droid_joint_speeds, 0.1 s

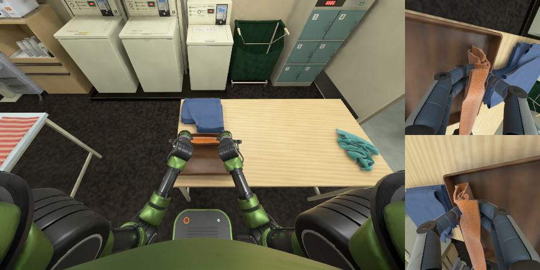R joints -20 -9 116 -28 -50 -148, 540 -119 906, 37 -1 -93, -93 8 -37, 5, tips 0 -24 144, 12 0 144, -12 -2 145. L joints -24 -7 114 -31 -51 -145, 543 88 906, 37 0 -93, 93 6 37, 6, tips 0 23 144, 12 -1 145, -12 0 145. Torso joints 663. Base. Head 0 57. Camera 121 0 1656, 53 0 -85, 0 -100 0

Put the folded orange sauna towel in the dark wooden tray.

[-0.01, -0.10, -0.02, 0.02, 0.02, 0.03, 1.00, 0.000, 0.000, 0.000, 0.000, 0.000, 0.000, 0.000, 0.000, 0.000, -0.04, -0.09, -0.04, -0.01, 0.00, 0.08, 1.00, 0.000, 0.000, 0.000, 0.000, 0.000, 0.000, 0.000, 0.000, 0.000, 0.000, 0.000, 0.000, 0.00, 0.00, 0.00]
